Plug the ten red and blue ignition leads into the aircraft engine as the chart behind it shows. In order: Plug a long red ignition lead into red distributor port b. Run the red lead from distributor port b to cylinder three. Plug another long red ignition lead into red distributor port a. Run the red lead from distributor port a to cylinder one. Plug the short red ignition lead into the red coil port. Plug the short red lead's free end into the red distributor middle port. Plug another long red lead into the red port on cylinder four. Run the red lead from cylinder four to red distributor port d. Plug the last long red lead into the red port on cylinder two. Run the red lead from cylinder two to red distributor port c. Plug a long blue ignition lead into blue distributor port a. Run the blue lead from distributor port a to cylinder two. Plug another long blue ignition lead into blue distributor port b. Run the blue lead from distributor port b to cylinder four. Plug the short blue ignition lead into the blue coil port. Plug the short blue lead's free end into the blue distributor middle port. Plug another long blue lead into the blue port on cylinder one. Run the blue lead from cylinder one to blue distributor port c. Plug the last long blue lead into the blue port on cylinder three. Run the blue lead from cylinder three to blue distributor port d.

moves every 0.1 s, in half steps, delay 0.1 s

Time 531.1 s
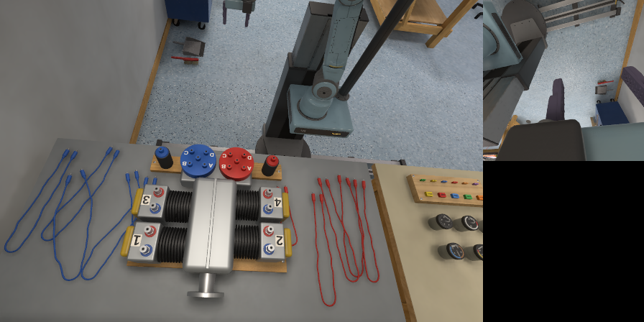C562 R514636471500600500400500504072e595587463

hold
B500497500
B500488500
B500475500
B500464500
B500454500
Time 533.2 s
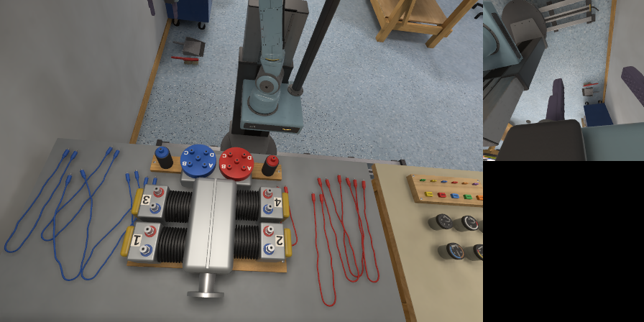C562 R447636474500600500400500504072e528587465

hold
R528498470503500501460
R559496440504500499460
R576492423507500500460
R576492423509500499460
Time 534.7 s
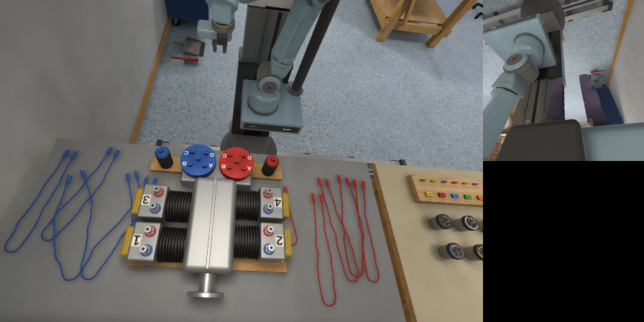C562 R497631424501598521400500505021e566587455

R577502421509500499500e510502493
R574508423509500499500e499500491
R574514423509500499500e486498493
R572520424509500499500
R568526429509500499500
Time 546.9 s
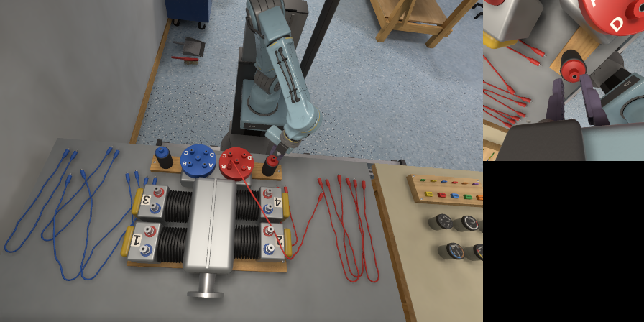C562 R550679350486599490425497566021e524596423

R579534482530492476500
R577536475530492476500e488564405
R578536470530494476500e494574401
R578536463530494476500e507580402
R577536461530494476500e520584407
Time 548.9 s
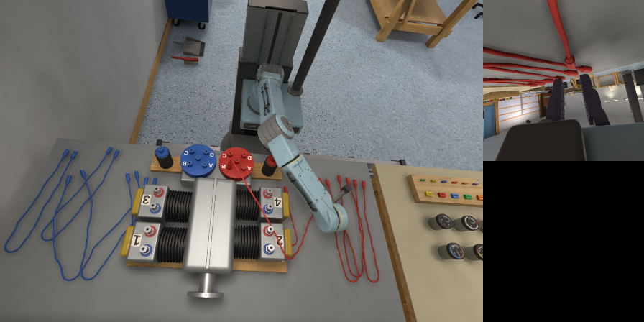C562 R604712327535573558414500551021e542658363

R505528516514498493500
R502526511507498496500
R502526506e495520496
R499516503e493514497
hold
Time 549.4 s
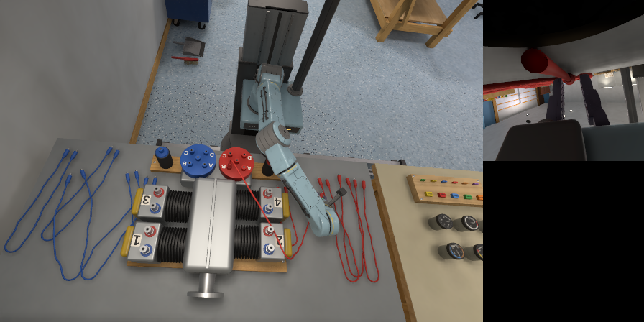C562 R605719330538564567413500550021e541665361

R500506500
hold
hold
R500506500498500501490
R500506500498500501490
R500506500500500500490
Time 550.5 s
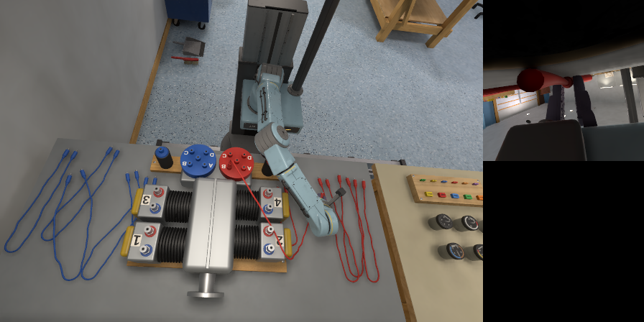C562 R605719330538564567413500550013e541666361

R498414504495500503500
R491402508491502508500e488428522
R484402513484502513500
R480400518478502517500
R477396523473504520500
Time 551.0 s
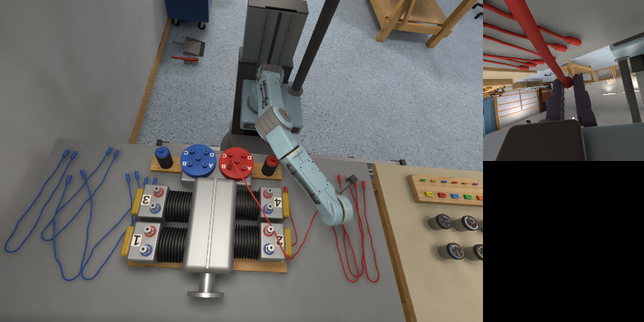C562 R602696332534572560414498551013e539650366

R474398522473504520500
R473400520473504520500e493406562
R473398520471504521500e498412566
R467400522471502521500e501416571
R459404522471502521500e503418577
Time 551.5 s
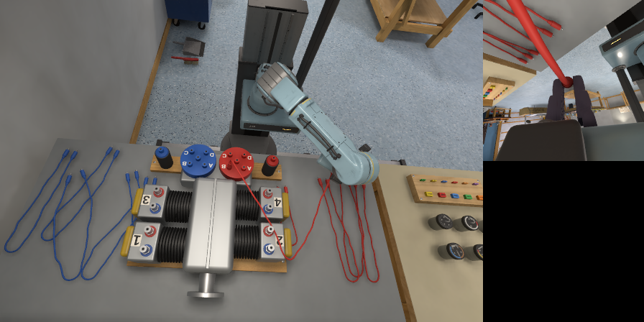C562 R595669337520591537417496555013e536622383

R446410524470504524500e497422583
R434420524470504524500
R422430523471504521500
R411440521471504521500
R402454519473504520500
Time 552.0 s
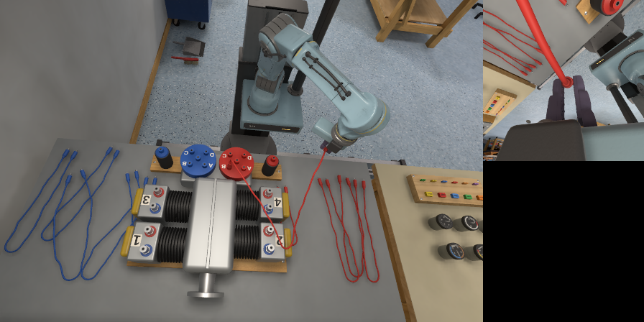C562 R577647344501600509419496559013e535602406

R396466521474504519500e487458593
R392478518479502519500
R390490515480502518500
R390496515479504516500
R387496517479504516500
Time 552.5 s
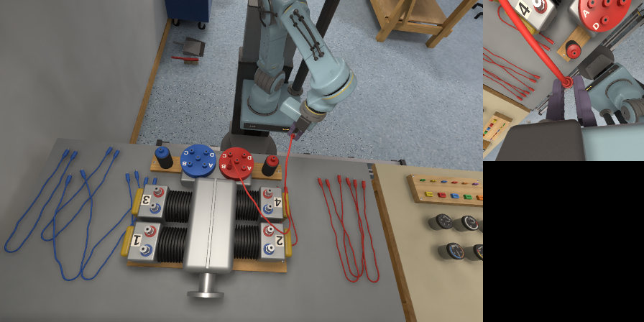C562 R549640348484598487422496562013e533591431

R391498512481502515500
R389502506483502514500e513490544
R386504501483502514500
R386508494483502511500
R390510486483502511500
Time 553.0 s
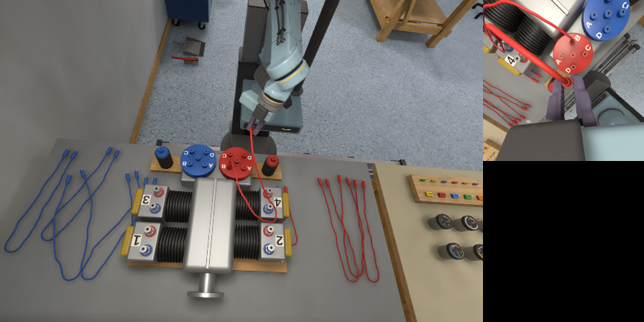C562 R518640350472592471424497564013e537587445

R390512479486504512500
R395516471488502510500
R399520463488502508500e432518477
R400522458488502508500e424526469
R405526450490502507500
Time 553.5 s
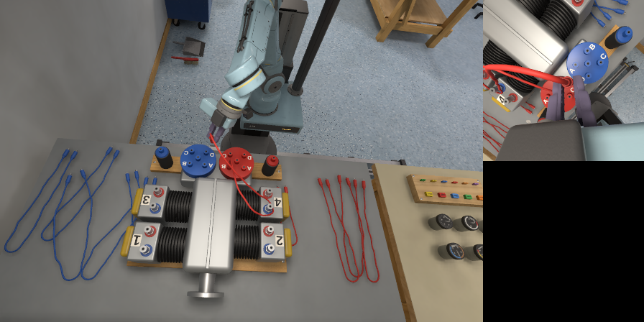C562 R489645342464585461425498566013e525590442

R409528442492500506500
R412530439493500504500
R410532437493502504500
R413532437493502504500
R417534440494500506500
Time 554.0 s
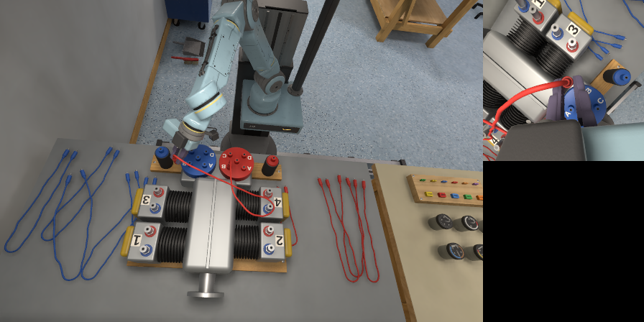C562 R464652327460580456426499567013e506600430

R423540445494500506500e445556450
R444548458495502503500
R470558477
R493548490498500501500
R502524496
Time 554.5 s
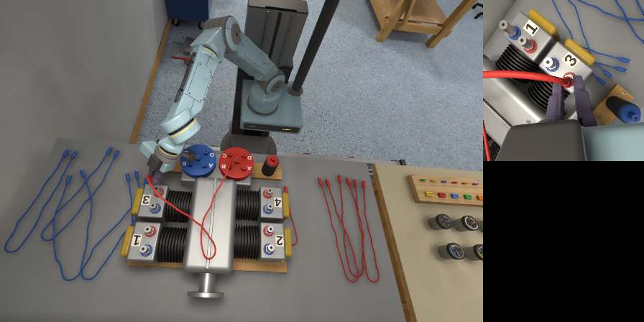C562 R449665316457577453426500567013e494612418

hold
hold
hold
R499506498499500498500
R498512497
R498520497499500498500
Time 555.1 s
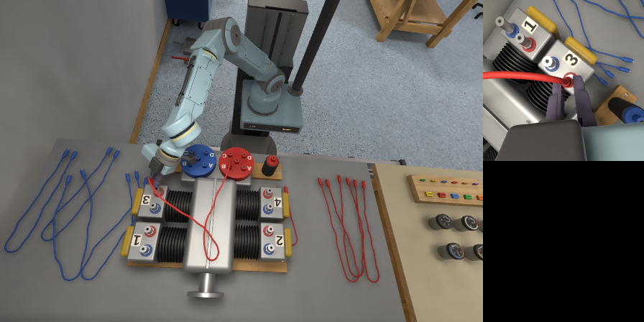C562 R449667316457577453426500567013e494613418

R502524499
R500522500
R500518500
R500518500
R500520500
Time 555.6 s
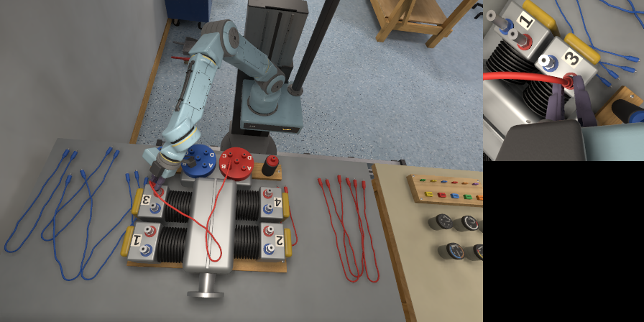C562 R449672316458577452426501567013e493614417

R500522500
R500522500
hold
hold
R500506500
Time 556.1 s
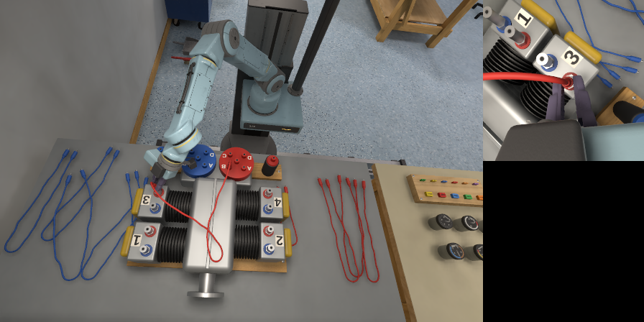C562 R449674316457576452426501567013e493614416

R500498500
hold
hold
R500498500500500500510
R500498500500500500508
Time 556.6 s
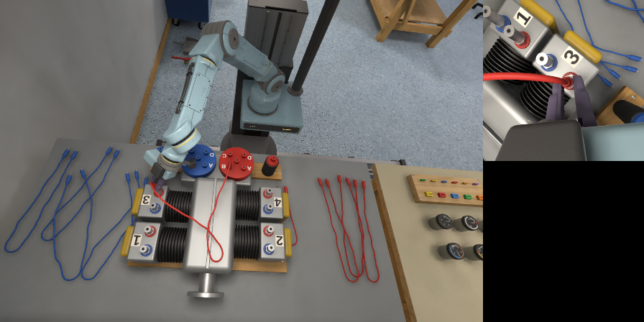C562 R449674316458577453426501567013e493615416

hold
hold
hold
R502498499
R506494501
R514466510
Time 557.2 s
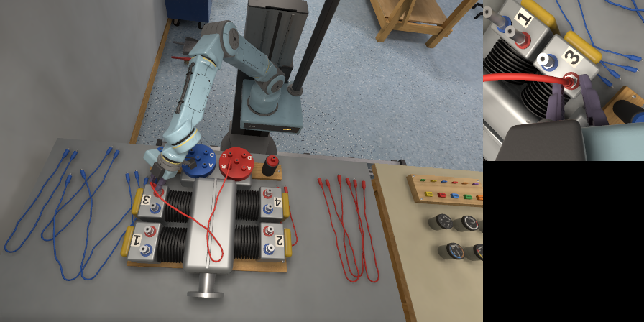C562 R449674316458577452426501567021e493615416

R520438523502498499500e514472529
R521430539509492496500e509472539
R516446549519488492500e503480537
R510462551527484490500
R504476550528480489500
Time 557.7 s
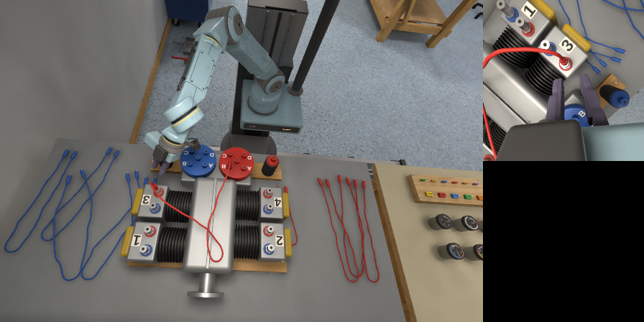C562 R454659325464583458422498562021e495609424

R502488547528478489500
R500490548528480489500
R502490547528480489500
R500490548528480489500
R499492549528480489500
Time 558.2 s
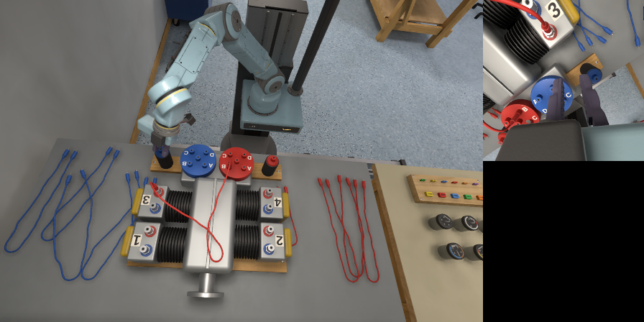C562 R454656338479595475411492545021e494608427

R500492548530480487500
R500492548528480489500
R500492548528480489500
R499492549528480489500
R500494548528480489500
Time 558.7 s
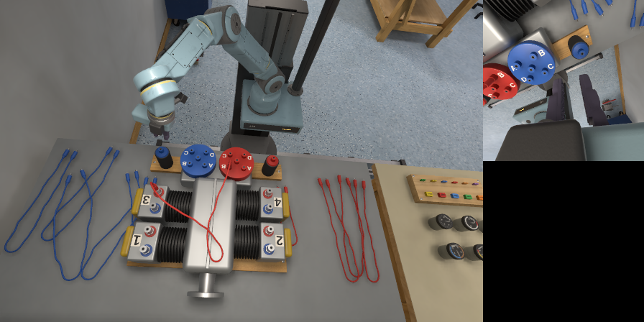C562 R454653351492600498403493525021e494609425

R500494550528480489500e496506491
R500490550528480489500e497506492
R499488553527482490500
R501486552522486490500
R500490533513492494500
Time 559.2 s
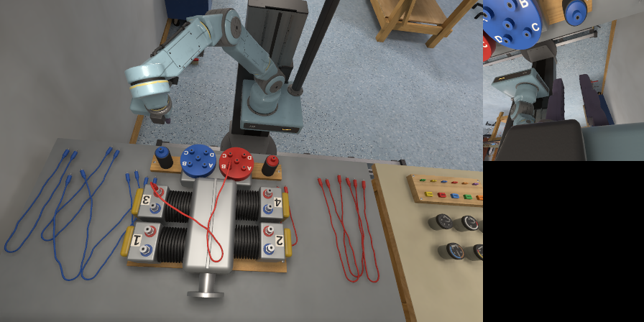C562 R454650365500597522400499506021e494610424

R499498510
hold
hold
R500498500
R500490500e500490500
R500476500e498476501
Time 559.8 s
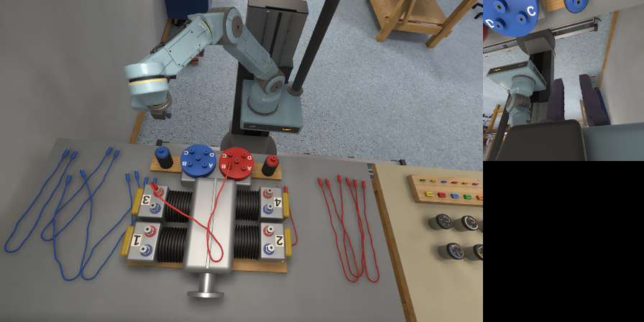C562 R454649367501597526400500504021e495609424

R500462500e500462500
R500452500e501458497
R500450500e502458496
R500454500e501460497
R500458500e502460499
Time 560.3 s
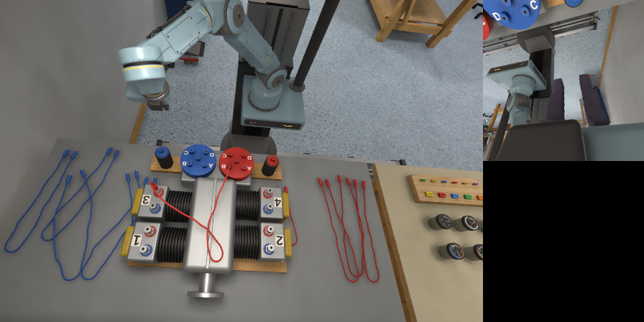C562 R454639367501597526400500504021e495600424

R500464500e500460500
R500462500e498460501
R500462500e498458501
R498472501e495460503
hold
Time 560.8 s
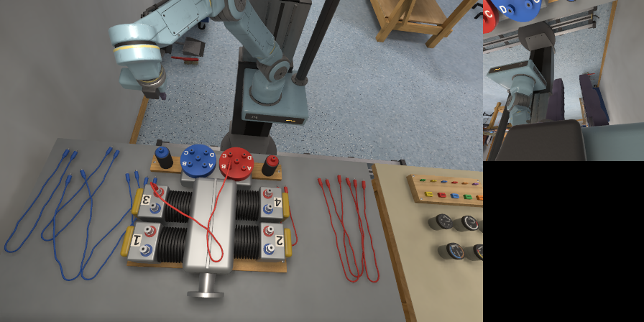C562 R454628367501597526400500504021e495588424

R500498500
hold
hold
hold
R541510492503498501500
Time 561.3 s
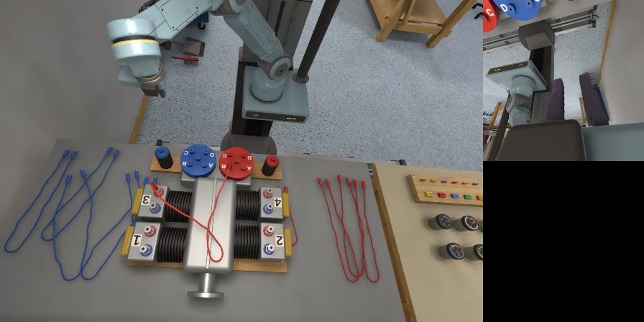C562 R454626368501597526400500504021e495586424

R581522485506498501500
R603528482508496502500
R602534483510496501500
R600536484509496499500e526486495
R602536483507496500500e521492491
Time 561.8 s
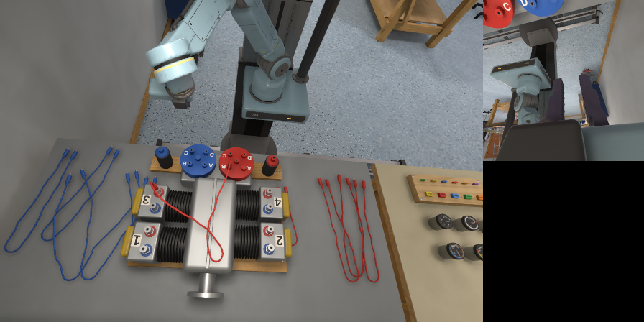C562 R474633364500595531400499501021e502581425

R602536483508496502500e522494483
R601534482510496501500e522498476
R601536482509494499500e520502472
R603538482509494499500e520508468
R601540482508496502500e518512462
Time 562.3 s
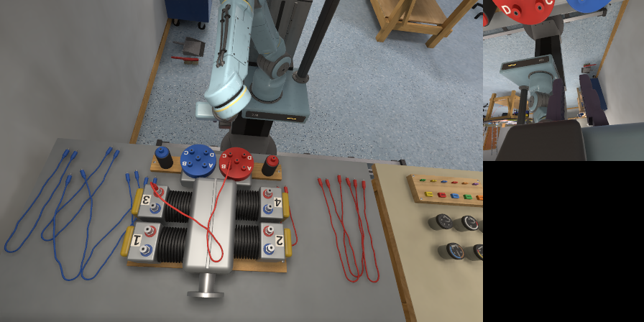C562 R501642360498592539400499497021e508580420

R601542482508496502500
R599544483509496499500
R597546484509496499500
R594546483509496499500
R595548485507496500500e521534441
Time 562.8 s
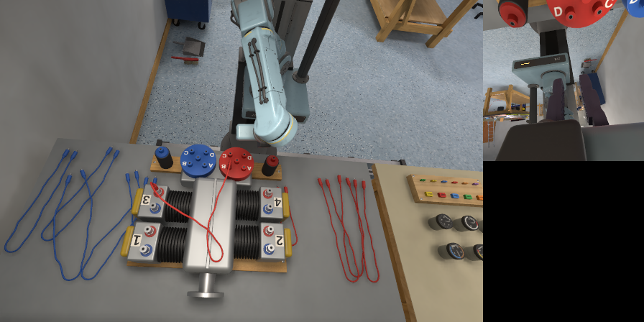C562 R529654356495588546400498492021e514584408

R597552484508496502500e523540437
R593554484508496502500
R593556484509496499500
R590556484507496500500
R588556485507496500500
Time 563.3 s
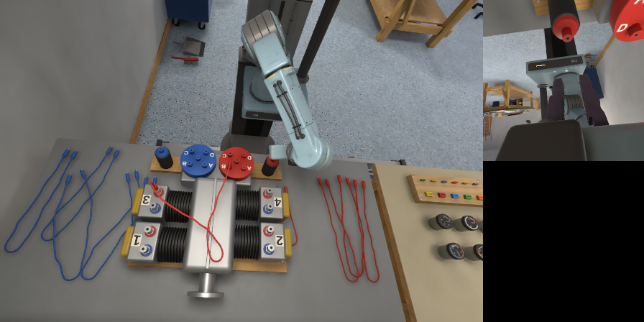C562 R554668352492584554401498488021e522595391

R591558486507496500500e544558440
R590560484507496500500e549564439
R588560485507496500500e556564444
R588558485507496500500
R591560486507496500500
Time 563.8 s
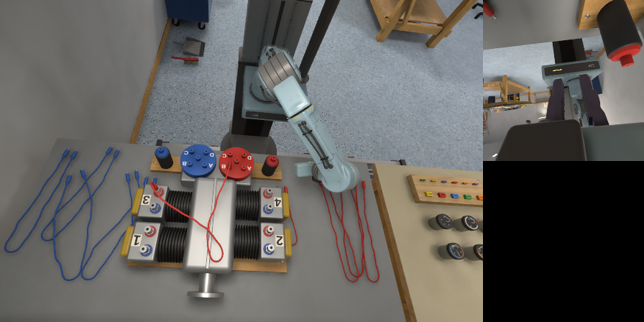C562 R579684348489580559401499484021e536610375

R588560485507498500500
R587560486507498500500
R579562486507496500500
R567564489507496500500e564580477
R539564494
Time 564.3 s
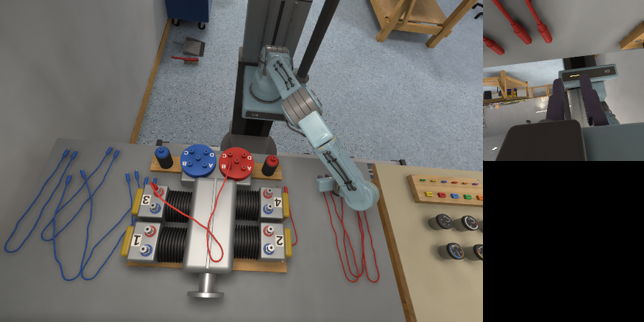C562 R603701344487575565402499481021e557630365

R515560497
R504536499
hold
hold
hold
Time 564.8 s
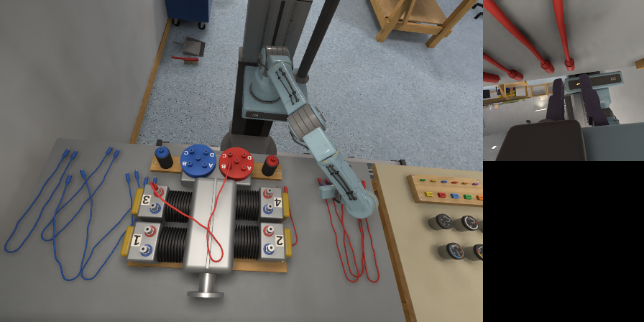C562 R608713343486574566402500480021e563641362

R496508512513500501500
R492518524524500503500
R493524522519500504500
R494522513509500503500
R496522508
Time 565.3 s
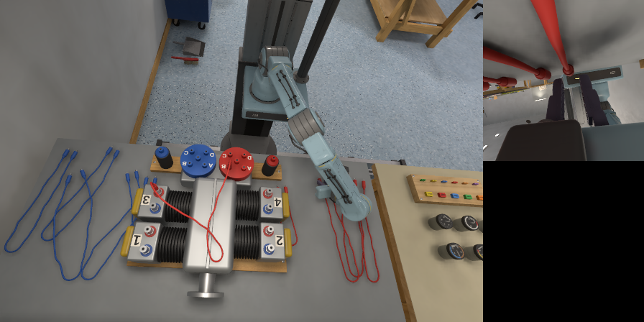C562 R607716347485565574402500480021e564645362

R498522504
hold
R500504500
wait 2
R500502500500500500479
hold
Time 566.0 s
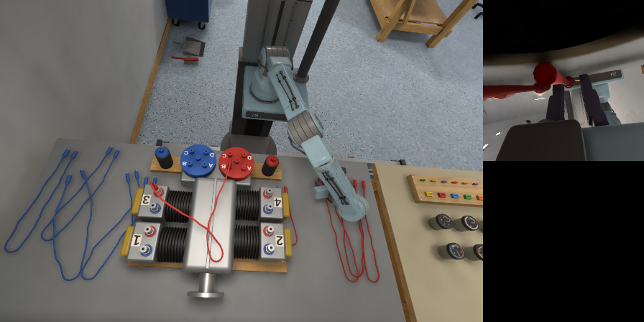C562 R606720348484564575402500480021e564648361

hold
hold
hold
hold
R500482500
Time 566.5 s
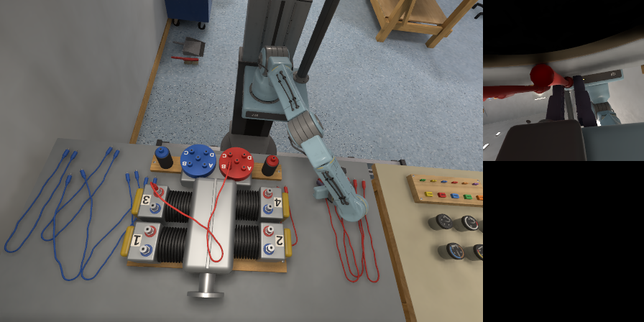C562 R606719348484564575402499480013e564648361

R500444500
R494414499496502501500e479436512
R483406499486508504500
R472414497478512507500
R466424499472514509500
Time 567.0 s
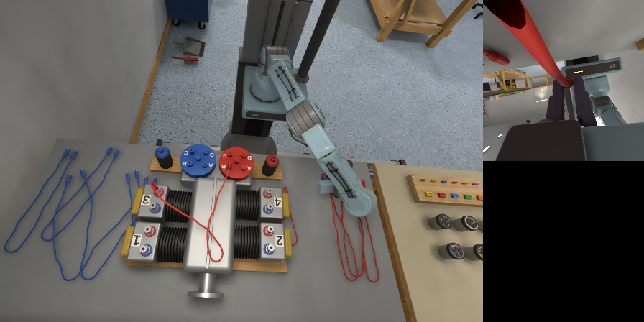C562 R605704348486568572402497483013e560635364

R463432498471516510500
R460434498469516511500
R458436494469516511500e456420546
R456442495469516511500
R452452496469516511500
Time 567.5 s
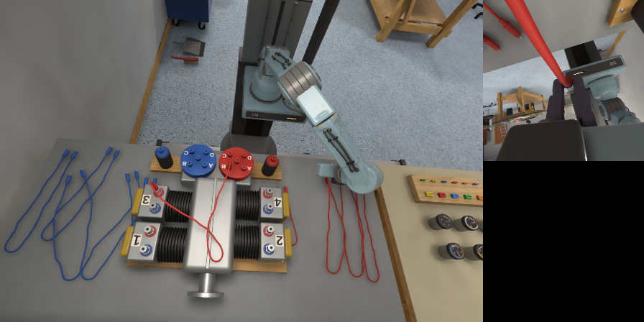C562 R594685347488584552401486500013e547610374

R447456496468516509500
R443460497466516510500
R440466496467516512500
R440472496469516511500e471450555
R437476496469516511500
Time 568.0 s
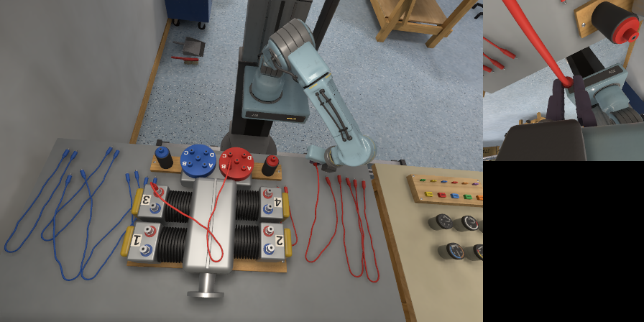C562 R580674346485595527404479520013e539592389

R432480495469516511500
R433482496469516511500
R430486496469516511500
R428488497467516512500
R428488497466516510500e490468554
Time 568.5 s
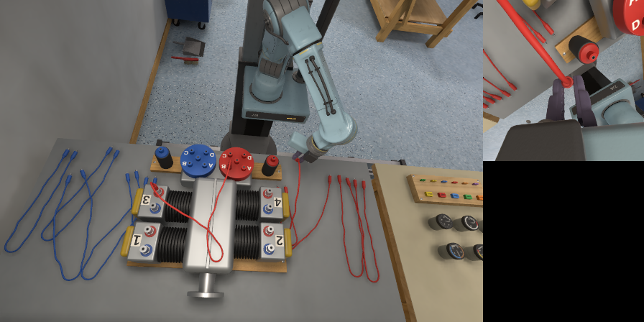C562 R562669344478598501411479541013e533581404

R427490498468516509500e491472549
R426492496469516511500e498476544
R427492498469516511500
R427490498467516512500
R427490498467516512500
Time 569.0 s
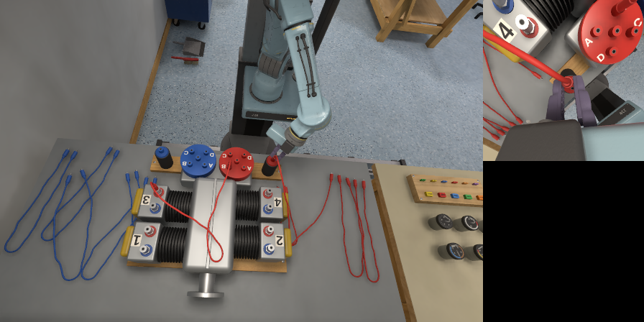C562 R542667343467591476420487559013e532573417

R427494498469518511500
R425502499469518511500
R440518499474512508500
R466542499484506505500
R487544499492504503500
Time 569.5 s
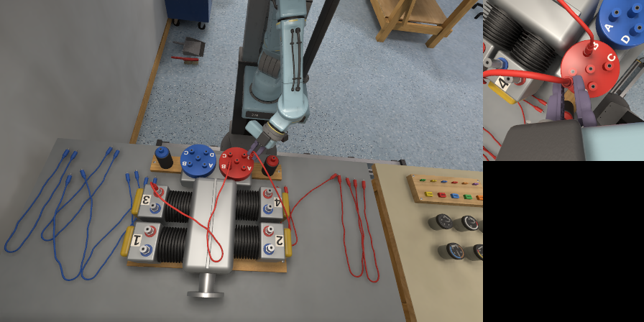C562 R523667343454578458430499572013e533571423

hold
R501504502
hold
hold
hold
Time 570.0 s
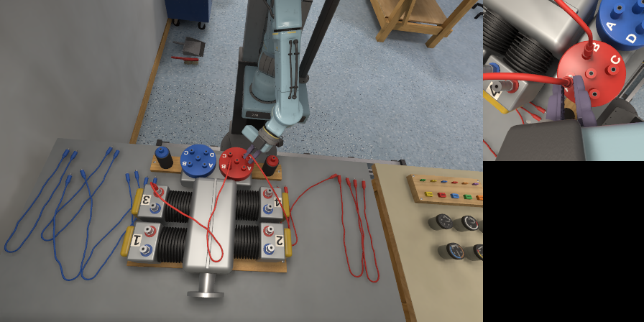C562 R521673343453576456432500573013e532573418

R493504497
R488512493501500497500
R491520494e481512486
R497524499
R501522502
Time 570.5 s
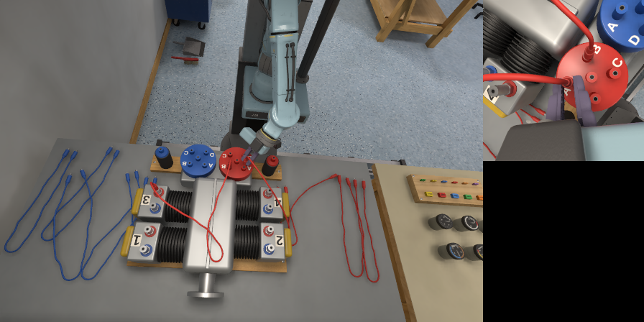C562 R520675342454577456432501573013e530574416

R501518502
R500518500
R500518500
R500518500
R500520500
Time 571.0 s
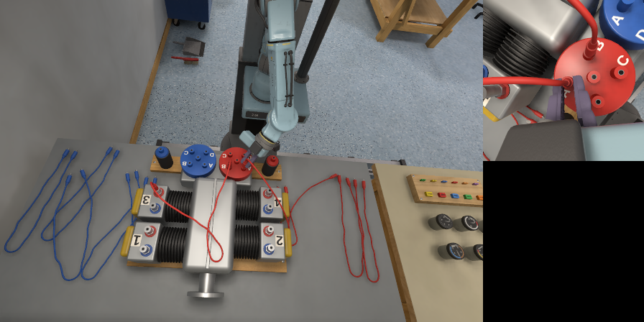C562 R520680342453576456432501573013e529576413

hold
hold
R500504500
R500496500
hold
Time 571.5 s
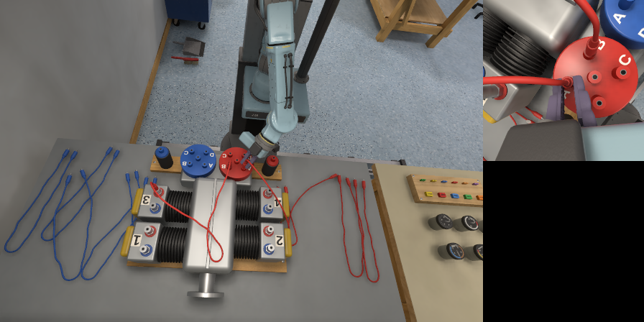C562 R520681342453576456432501573013e528577412

R500494500
hold
hold
R500494500499500503510
R500494500499500503508
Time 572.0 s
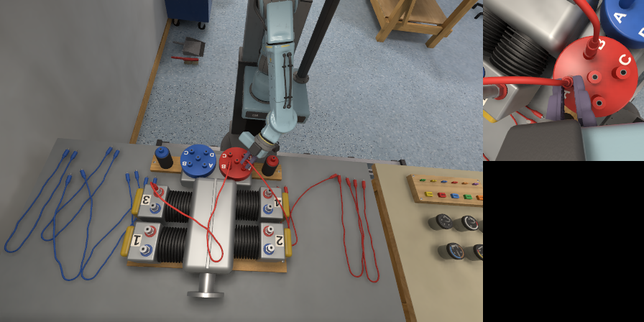C562 R520681342454577456432501573013e528577413

hold
hold
R501502502
R504502499501500497500
R511484505
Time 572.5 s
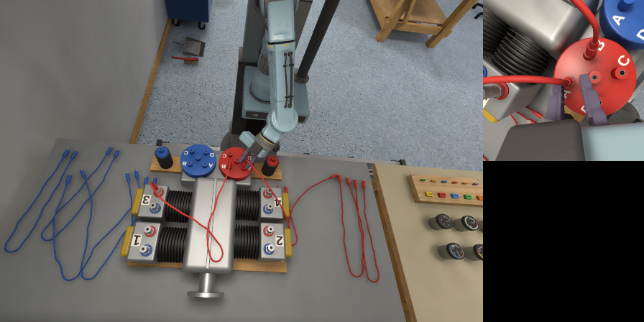C562 R520680342453577456432500573021e529576413

R520450516
R538430528504500495500
R556436535510502486500
R570456533516504480500
R582474534518506473500
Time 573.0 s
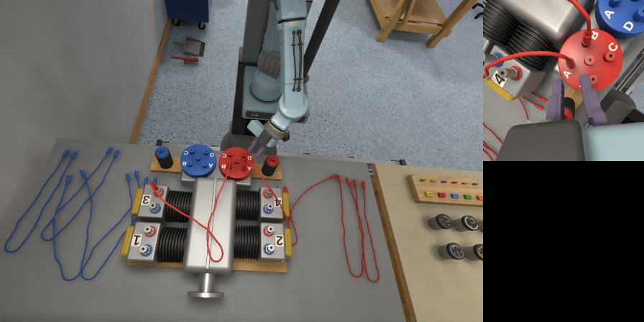C562 R528668347457581459432502574021e535570425

R587488534522506471500
R587492534522504469500e497496509
R587494534522504469500e489500502
R585498530522506469500
R589506525524506467500
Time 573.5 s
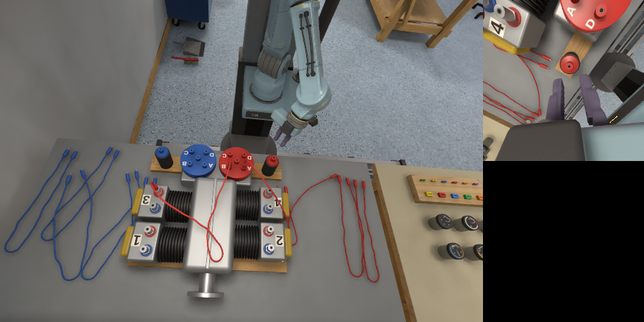C562 R550663356478595477437504577021e537567430

R590512520522504469500
R588522514522504469500
R586530508522506469500
R587538500522506469500e467542421
R588546495522506469500
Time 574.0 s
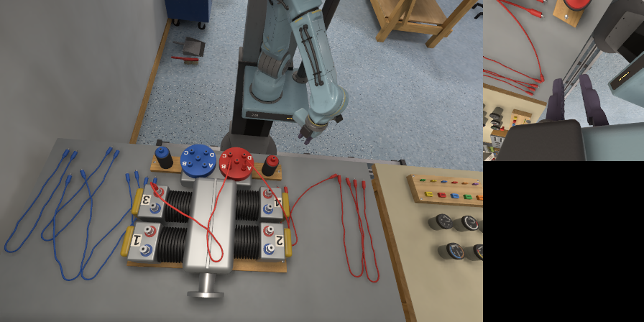C562 R573667361505600498442505582021e533572420

R586556489522504469500
R584566483522504469500
R581570478521506470500
R582572475521506470500
R581574473521506470500e490608401
